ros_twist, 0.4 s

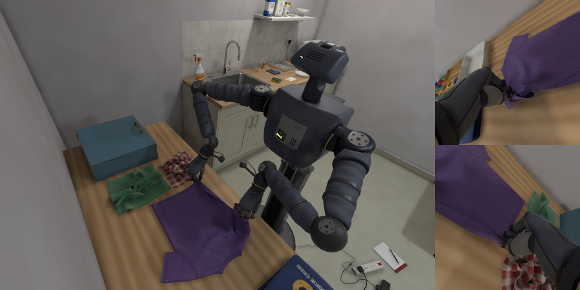R 404 -245 872, -11 0 -99, 99 4 -11, 0, tips 17 38 125, 22 52 126, 5 50 126, -13 47 122, -28 49 109. L 374 52 922, 0 0 -100, -97 -25 0, 0, tips 14 -48 124, 23 -53 127, 3 -48 125, -13 -47 122, -27 -49 109. Base. Camera 832 346 1690, -53 -58 -62, -78 62 9

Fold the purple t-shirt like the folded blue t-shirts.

right_twist: {linear: {x: 0.000, y: -0.006, z: -0.024}, angular: {x: 0.00, y: 0.05, z: 0.00}}
right_gripper: {position: 0.000}
right_thumb: {thumb_x: 0.000, thumb_y: 0.000, thumb_z: 0.000}
right_index: {index_x: 0.000, index_y: 0.000, index_z: 0.000}
right_middle: {middle_x: 0.000, middle_y: 0.000, middle_z: 0.000}
right_ring: {ring_x: 0.000, ring_y: 0.000, ring_z: 0.000}
right_little: {little_x: 0.000, little_y: 0.000, little_z: 0.000}
left_twist: {linear: {x: 0.075, y: -0.003, z: -0.003}, angular: {x: -0.03, y: 0.08, z: 0.00}}
left_gripper: {position: 0.000}
left_thumb: {thumb_x: 0.000, thumb_y: 0.000, thumb_z: 0.000}
left_index: {index_x: 0.000, index_y: 0.000, index_z: 0.000}
left_middle: {middle_x: 0.000, middle_y: 0.000, middle_z: 0.000}
left_ring: {ring_x: 0.000, ring_y: 0.000, ring_z: 0.000}
left_little: {little_x: 0.000, little_y: 0.000, little_z: 0.000}
cmd_vel: {linear: {x: 0.000, y: 0.000}, angular: {z: 0.000}}
